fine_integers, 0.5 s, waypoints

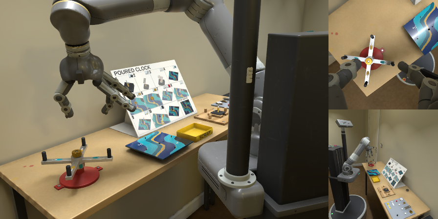R 224 483 1076, 30 -6 -95, -10 -99 3, 79, tips 0 -60 176, 30 125 157, 0 42 178, -30 122 160. Base. Camera -595 473 1315, 92 -24 -30, -26 -97 -2
22372,48339,107648,30533,-1484,4790,7892,0,-5972,17595,3034,12509,15652,0,4250,17809,-3034,12190,15955,0,0,0

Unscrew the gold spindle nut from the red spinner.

22389,48903,106710,30729,-2819,3978,4618,0,-3917,17593,3034,12503,15659,0,2901,17809,-3034,12522,15639,4,0,-2
